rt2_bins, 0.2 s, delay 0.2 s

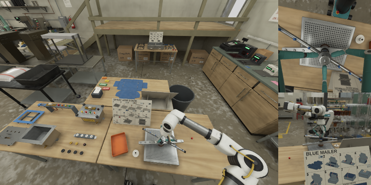R 489 -149 156, 0 0 -100, 32 95 0, 44, tips 0 -28 168, 25 15 168, -24 14 167. Base. Camera 172 3 981, 72 9 -68, 13 -99 0

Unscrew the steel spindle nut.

0 128 128 128 128 128 128 208 128 130 128 126 127 128 130 127 128 128 128 128
